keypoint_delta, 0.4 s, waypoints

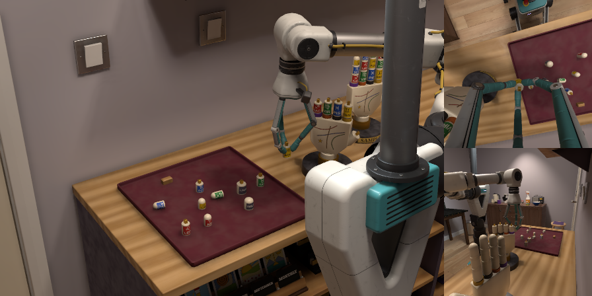R 158 736 1299, 0 100 0, -98 0 19, 13, tips 0 -11 198, 13 7 199, -12 7 199. Base. Camera 873, 0 49 87, 100 1 0

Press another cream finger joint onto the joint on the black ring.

R591381575484500493518500506t500516495i477487489m524488489 B500500500
